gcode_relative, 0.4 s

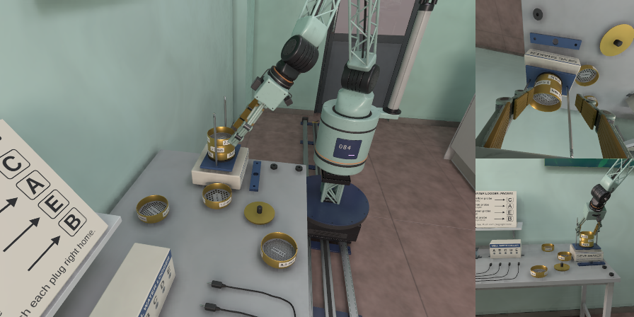R 592 -503 213, 4 -57 -82, 100 6 0, 113. Base. Camera 1485 -329 701, -82 -16 -55, -19 98 0

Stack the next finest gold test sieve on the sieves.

G91 G1 X70.1 Y64.6 Z-10.8 A-0.7 B0.1 C11.1 S113.0
